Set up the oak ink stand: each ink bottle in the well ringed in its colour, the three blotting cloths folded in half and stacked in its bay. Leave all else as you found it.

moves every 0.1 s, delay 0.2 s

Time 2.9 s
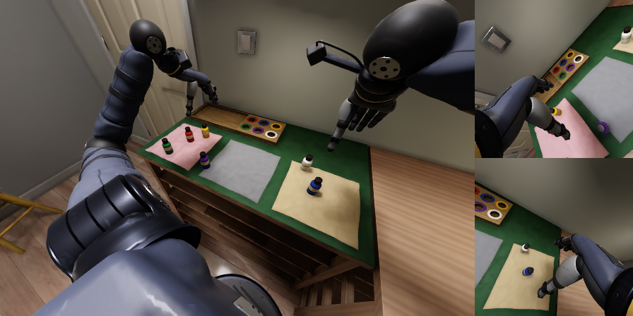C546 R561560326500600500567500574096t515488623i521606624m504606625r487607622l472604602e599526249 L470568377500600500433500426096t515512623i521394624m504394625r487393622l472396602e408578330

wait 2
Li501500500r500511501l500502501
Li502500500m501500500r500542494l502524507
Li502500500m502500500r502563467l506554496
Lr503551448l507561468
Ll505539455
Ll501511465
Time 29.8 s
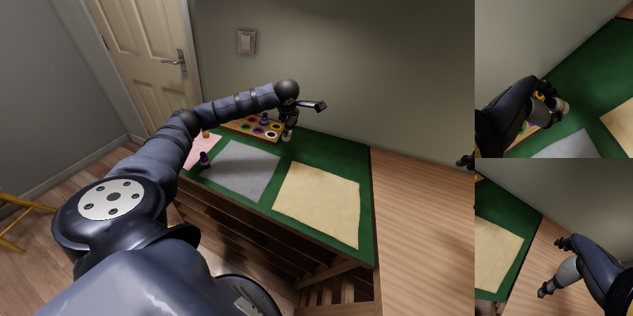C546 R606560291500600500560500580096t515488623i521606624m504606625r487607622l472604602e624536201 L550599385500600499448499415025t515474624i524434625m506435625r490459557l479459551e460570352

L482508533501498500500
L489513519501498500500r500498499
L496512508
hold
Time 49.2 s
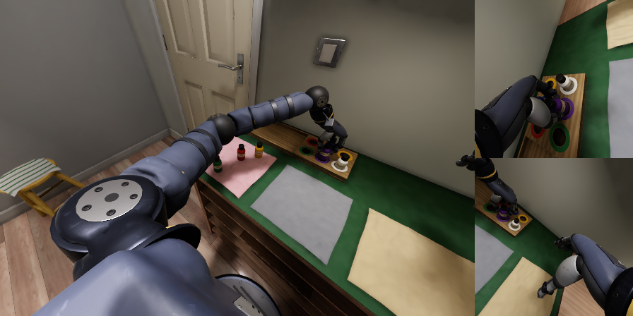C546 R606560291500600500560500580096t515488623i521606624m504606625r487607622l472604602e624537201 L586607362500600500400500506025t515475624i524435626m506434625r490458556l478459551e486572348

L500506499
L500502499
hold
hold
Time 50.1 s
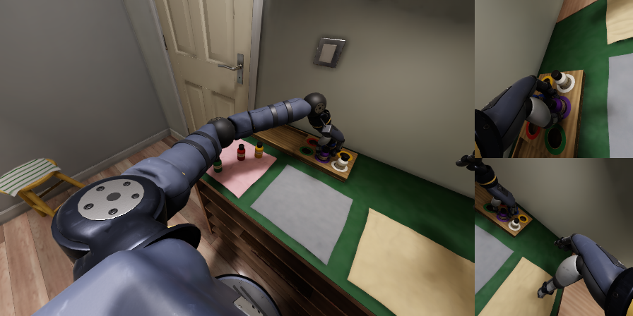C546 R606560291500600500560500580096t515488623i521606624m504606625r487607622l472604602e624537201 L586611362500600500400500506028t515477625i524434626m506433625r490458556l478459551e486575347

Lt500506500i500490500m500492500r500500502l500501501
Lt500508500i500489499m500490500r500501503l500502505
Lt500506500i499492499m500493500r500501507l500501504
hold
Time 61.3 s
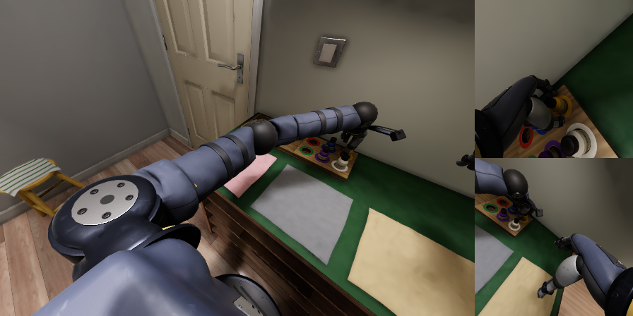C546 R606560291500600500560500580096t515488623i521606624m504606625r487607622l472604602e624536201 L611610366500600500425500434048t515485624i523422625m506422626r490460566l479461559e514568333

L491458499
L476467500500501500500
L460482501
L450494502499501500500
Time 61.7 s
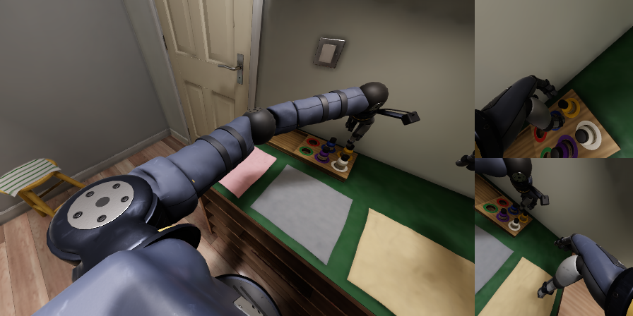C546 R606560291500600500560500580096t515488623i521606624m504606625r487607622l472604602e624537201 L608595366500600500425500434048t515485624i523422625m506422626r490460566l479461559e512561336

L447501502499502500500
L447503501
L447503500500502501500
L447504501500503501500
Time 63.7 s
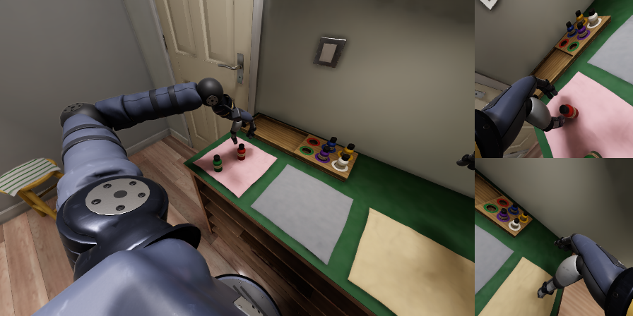C546 R606560291500600500560500580096t515488623i521606624m504606625r487607622l472604602e624536201 L504596369500600500417500444048t515485624i523422625m506422626r490460566l479461559e407557334

hold
hold
L499509499
L499520498
L500527499
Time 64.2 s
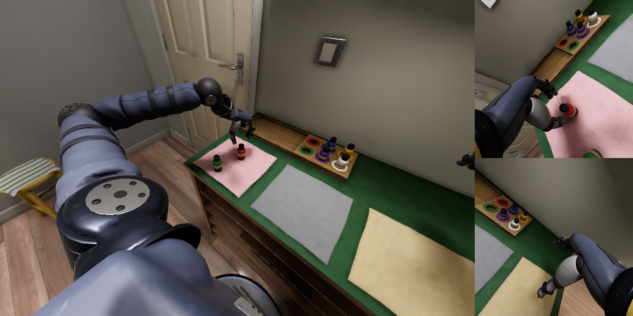C546 R606560291500600500560500580096t515488623i521606624m504606625r487607622l472604602e624536201 L504596369500600500417500444048t515485624i523422625m506422626r490460566l479461559e407557333

L500528500
L500525500
L500519500
L500511499
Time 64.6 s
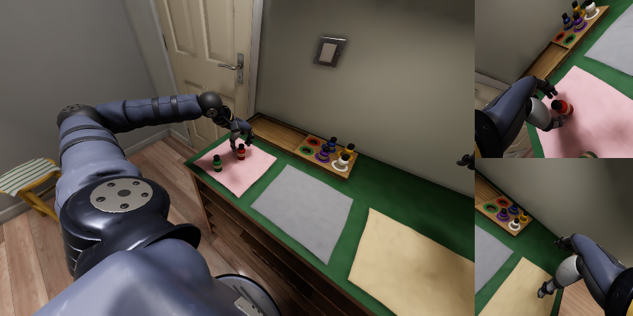C546 R606560291500600500560500580096t515488623i521606624m504606625r487607622l472604602e624536201 L504607368500600500417500444048t515485624i523422625m506422626r490460566l479461559e406557333

hold
hold
L500499500
hold
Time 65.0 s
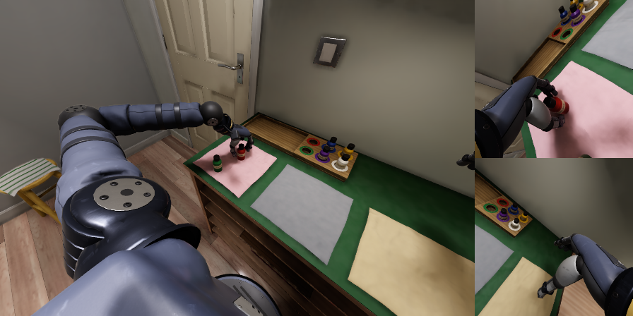C546 R606560291500600500560500580096t515488623i521606624m504606625r487607622l472604602e624536201 L504612368500600500417500444048t515485624i523422625m506422626r490460566l479461559e406558333

hold
Lt500496500i500504500m500505500
Lt500495500i500505500
Lt500495500m500506500
Lt500496500i500505500m500506500
Lt500496500i500504500m500506500
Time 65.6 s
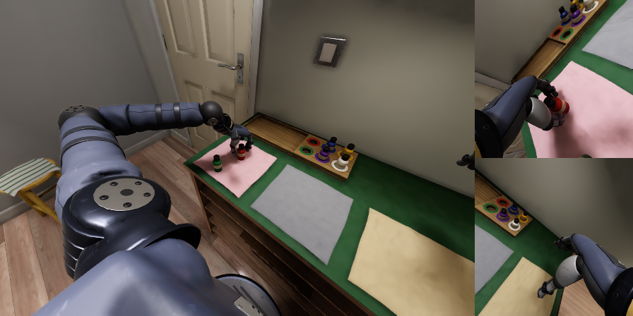C546 R606560291500600500560500580096t515488623i521606624m504606625r487607622l472604602e624536201 L504612368500600500417500444041t515481624i523426625m506426626r490460566l479461559e406558333

Lt500496500i500505500m500506500
Lt500496500i500505500m500506500
Lt500495500i500504500m500503500
Lt499500500i500505500m500500499
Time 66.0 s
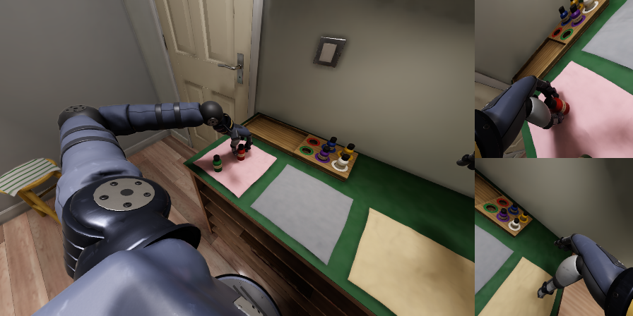C546 R606560291500600500560500580096t515488623i521606624m504606625r487607622l472604602e624536201 L504612368500600500417500444031t516477625i523431625m506433626r490460566l479461559e406558333

Lt500493498i500502499m500504498r500500499
Lt501482495i499507498m499510496r500500497l500499498
Lt503473492i499510497m499513496l501500497
L500498500i498511497r500500497l501499497
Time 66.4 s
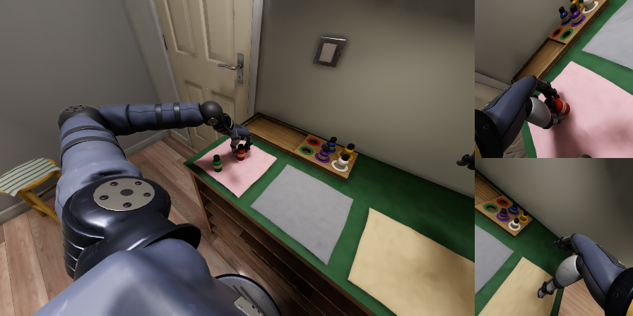C546 R606560291500600500560500580096t515488623i521606624m504606625r487607622l472604602e624536201 L504612368500600500417500444028t515477624i524433625m506434625r490460566l479461559e406558333

L501490500i498512496m500513495r500500497l501499498
L503480501i498513496m500514494r500500497l500500498
L514473503500499500500t502475492r500500497l500500498
L527471506500497500500t502474491r500500497l500500498e525507520
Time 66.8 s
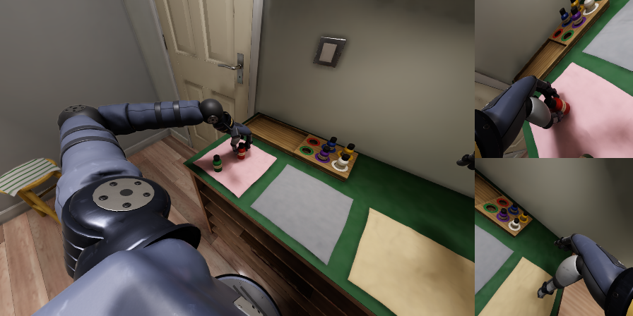C546 R606560291500600500560500580096t515488623i521606624m504606625r487607622l472604602e624536201 L504609368500600500417500444026t516475624i523434625m506435625r490460562l479460556e406558333

L539479509500496500500t502472490i498513496l500499498
L546489511500496500500r500499497l500499498
L548495511500496500500t502473491m500514494l500499498
L549497511500496500500
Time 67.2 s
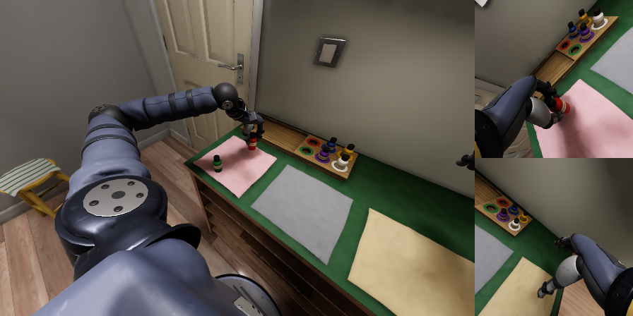C546 R606560291500600500560500580096t515488623i521606624m504606625r487607622l472604602e624536201 L517600371500600500420500440025t516474624i524434625m506435625r490460559l479459553e416561340

L549498511500495500500r499499499l500499499
L549499511501495500500
L549498512501496500500
L548499512501496500500r500498499
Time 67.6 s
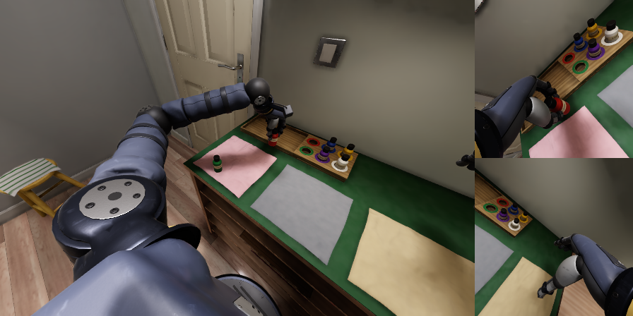C546 R606560291500600500560500580096t515488623i521606624m504606625r487607622l472604602e624536201 L539598376500600499424499435025t516475624i524434625m507435625r490458557l478458551e439567350

L548499511501495500500e550496503
L548498511501495499500e550494500
L548498512501496499500
L547500511500496500500
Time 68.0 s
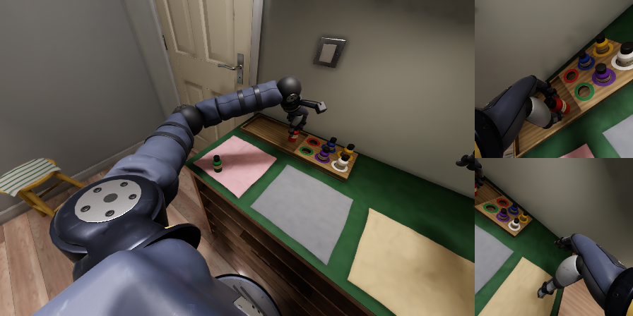C546 R606560291500600500560500580096t515488623i521606624m504606625r487607622l472604602e624537201 L560598381499600500429499430025t516475624i524434625m507435625r490457556l478458551e462568353

L545503511500496500500
L539507510501496499500
L526511507
L512513504501499499500
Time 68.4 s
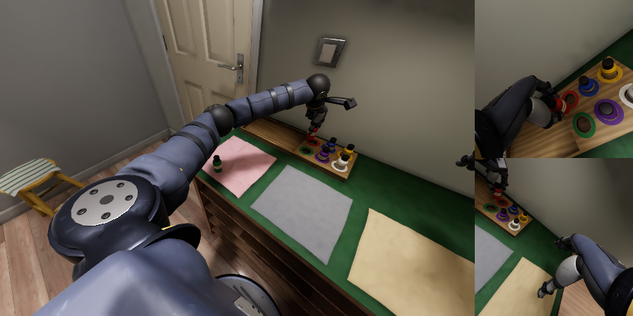C546 R606560291500600500560500580096t515488623i521606624m504606625r487607622l472604602e624537201 L581599386499600499433499426025t516475624i524434625m507435625r490457556l478458551e485566349

L503509502
L500503501
hold
hold
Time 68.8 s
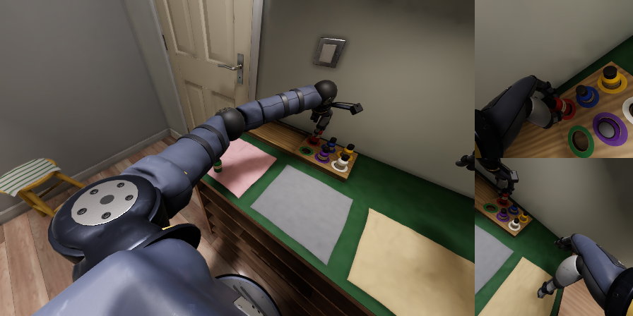C546 R606560291500600500560500580096t515488623i521606624m504606625r487607622l472604602e624537201 L586603387500600500434500425025t516475624i524434625m507435625r490457556l478458551e493566346

hold
hold
L499505501
L499510502
L499513502
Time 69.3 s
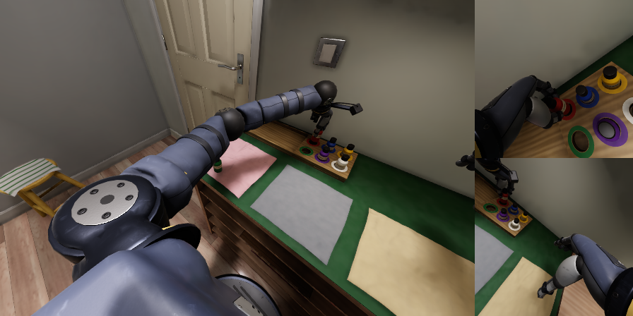C546 R606560291500600500560500580096t515488623i521606624m504606625r487607622l472604602e624537201 L586603387500600500434500425025t516475624i524434625m507435625r490457556l478458551e493567346

L500513501
L500512500
L500510499
L500506499
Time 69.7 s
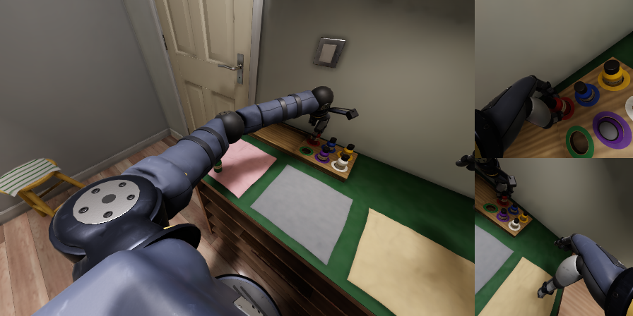C546 R606560291500600500560500580096t515488623i521606624m504606625r487607622l472604602e624537201 L586608388500600500434500425025t516475624i524434625m507435625r490457556l478458551e493569346

L500502500
hold
hold
Lt500486496i499507498m499507497
Lt499500500i500501500m500501500
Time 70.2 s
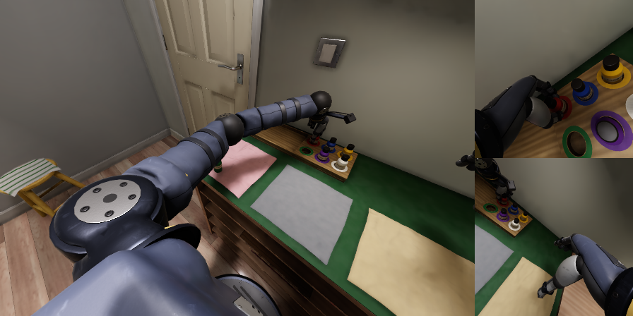C546 R606560291500600500560500580096t515488623i521606624m504606625r487607622l472604602e624537201 L586611388500600500434500425025t516475624i524434625m507435625r490457556l478458551e493571346

Lt500501500i500498500m500499500
Lt500502500i500497500m501497500
Lt500502500i500496500m500496500
Lt500506500i500492500m500491500r500501502l500501501
Lt500508500i500491500m500489500r500504504l501502505
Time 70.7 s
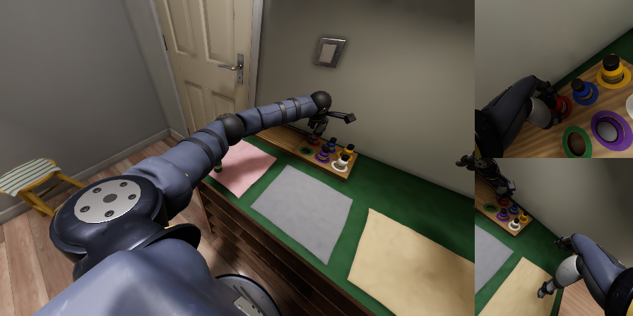C546 R606560291500600500560500580096t515488623i521606624m504606625r487607622l472604602e624537201 L586611388500600500434500425031t516478624i524431625m507432625r490457556l478458551e493571346

Lt500506500m500492500r500501505l500501503
Lr500501503l501501505
Lr500499504l500501504
hold
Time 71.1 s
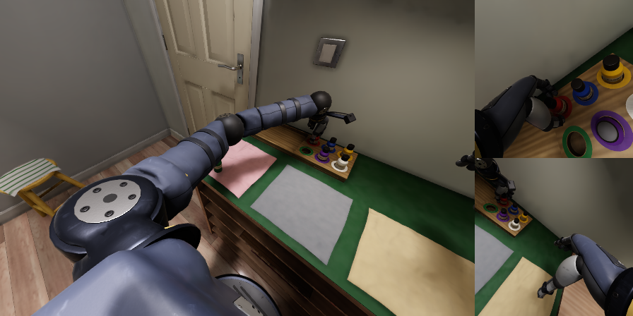C546 R606560291500600500560500580096t515488623i521606624m504606625r487607622l472604602e624537201 L586611388500600500434500425048t515485624i524422625m507422626r490459560l478460555e493571346

Lr500499503l500501502
Lt500499500r500500502
Ll501500501
Lr500501501
L500494500r500501501
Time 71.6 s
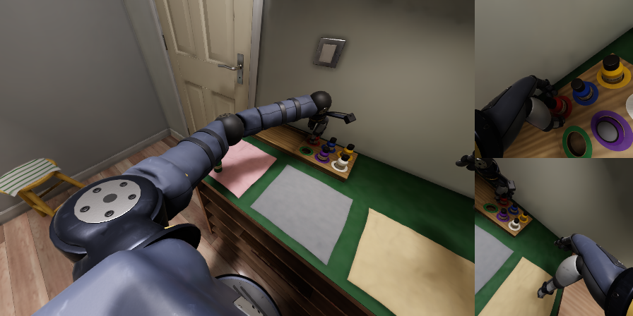C546 R606560291500600500560500580096t515488623i521606624m504606625r487607622l472604602e624537201 L586611388500600500434500425049t515485624i524422625m507421626r490459564l478461559e493571346

L500484500
L498470499
L494459497500501500500r500500501e496478506
L483461494500504500500
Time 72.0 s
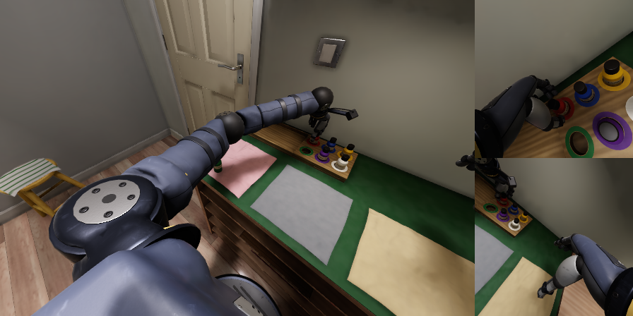C546 R606560291500600500560500580096t515488623i521606624m504606625r487607622l472604602e624537201 L586606388500600500434500425048t515485624i524422625m507421626r490459566l479461559e493569346

L466475489500508500500
L454490486500511500500
L449499484499513500500
L448502483499513501500
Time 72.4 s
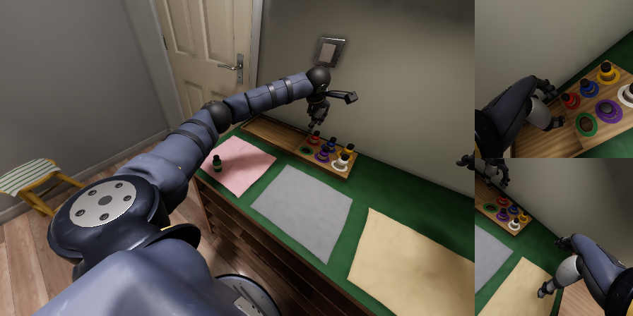C546 R606560291500600500560500580096t515488623i521606624m504606625r487607622l472604602e624536201 L575592385500600501428501430048t515485624i524422625m507421626r490460566l479461560e484563350

L449503483499513501500
L449503482499513500500
L448503482499513500500e442499493
L448503483500513500500e445494490
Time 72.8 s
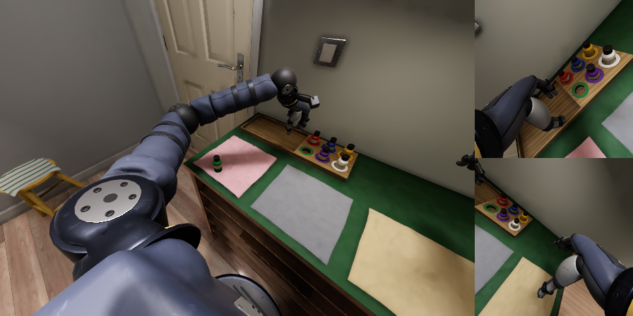C546 R606560291500600500560500580096t515488623i521606624m504606625r487607622l472604602e624536201 L553593377500600500416500446048t515485624i524422625m507421626r490459566l479461560e459567353

L449503483499513500500
L449503483499513501500
L449503483499513501500
L448503483499513500500
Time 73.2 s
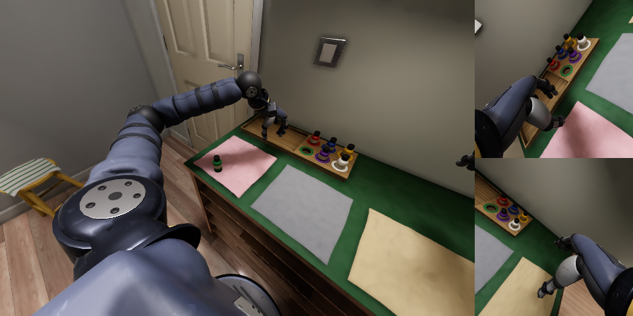C546 R606560291500600500560500580096t515488623i521606624m504606625r487607622l472604602e624537201 L531594370500600501407501463048t515485624i524422625m507421626r490459566l479461560e434565348

L448502483499513500500
L449503483500513500500
L449503483500513500500
L450502484499513500500
